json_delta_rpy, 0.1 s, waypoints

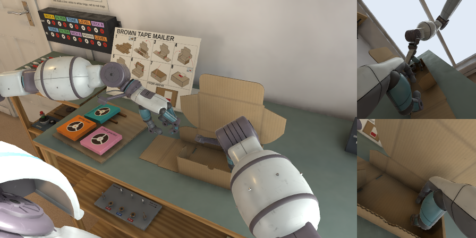R 690 -259 23, 0 1 -100, 99 11 0, 21, tips 20 28 152, 23 86 154, 9 54 91. L 651 -23 97, 4 -34 -94, -9 94 -34, 16, tips 24 -33 133, 26 -83 135, 8 -54 93. Base. Camera 56 -500 710, 66 47 -59, 54 -84 -6

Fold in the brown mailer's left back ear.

{"right": {"position": {"x": 0.6, "y": -0.1, "z": -12.0}, "rotation": {"roll": 0.2, "pitch": -0.2, "yaw": 0.1}, "grip": 0.21, "thumb": {"thumb_x": 1.4, "thumb_y": -1.9, "thumb_z": 0.7}, "index": {"index_x": -0.6, "index_y": 4.7, "index_z": 0.9}, "middle": {"middle_x": 0.0, "middle_y": 0.0, "middle_z": 0.2}}, "left": {"position": {"x": 8.0, "y": 8.0, "z": -4.3}, "rotation": {"roll": 0.1, "pitch": 0.2, "yaw": 0.0}, "thumb": {"thumb_x": 0.1, "thumb_y": 0.0, "thumb_z": 0.0}, "index": {"index_x": 0.0, "index_y": -0.5, "index_z": 0.1}, "middle": {"middle_x": 0.0, "middle_y": 0.0, "middle_z": 0.8}}, "base": {"forward": 0.3, "left": 0.1, "turn_left": 0.0}}
